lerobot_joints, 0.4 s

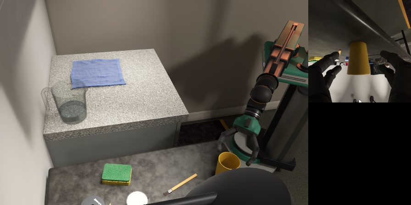R joints -75 88 136 0 -38 -90, 277 869 871, 20 76 -61, -97 25 0, 92, tips 18 -53 147, 18 54 147, -18 54 147, -18 -53 146. Torso joints 692. Camera 416 1502 1559, 20 -75 -63, -95 -30 6
{"j1.pos": -75.3, "j2.pos": 88.2, "j3.pos": 135.8, "j4.pos": 0.2, "j5.pos": -37.9, "j6.pos": -90.5, "grip.pos": 73, "thumb_x.pos": 18.4, "thumb_y.pos": -53.2, "thumb_z.pos": 146.8, "index_x.pos": 18.4, "index_y.pos": 54.4, "index_z.pos": 146.6, "middle_x.pos": -18.4, "middle_y.pos": 54.4, "middle_z.pos": 146.6, "ring_x.pos": -18.4, "ring_y.pos": -53.4, "ring_z.pos": 146.5, "t1.pos": 691.8}

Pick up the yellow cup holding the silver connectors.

{"j1.pos": -75.0, "j2.pos": 109.8, "j3.pos": 156.8, "j4.pos": 0.5, "j5.pos": -37.9, "j6.pos": -90.4, "grip.pos": 64, "thumb_x.pos": 18.4, "thumb_y.pos": -49.2, "thumb_z.pos": 146.8, "index_x.pos": 18.4, "index_y.pos": 46.2, "index_z.pos": 146.5, "middle_x.pos": -18.4, "middle_y.pos": 46.2, "middle_z.pos": 146.5, "ring_x.pos": -18.4, "ring_y.pos": -45.3, "ring_z.pos": 146.5, "t1.pos": 691.8}
